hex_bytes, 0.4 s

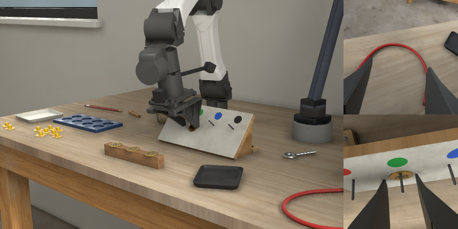R 39 301 1189, 15 98 11, 75 -5 -66, 40. L 315 245 796, -85 48 -22, -28 -5 96, 75. Camera 361, 0 23 97, 100 2 0

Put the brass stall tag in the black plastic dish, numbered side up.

7FF8048007F97FA801A1B800800800800800800000
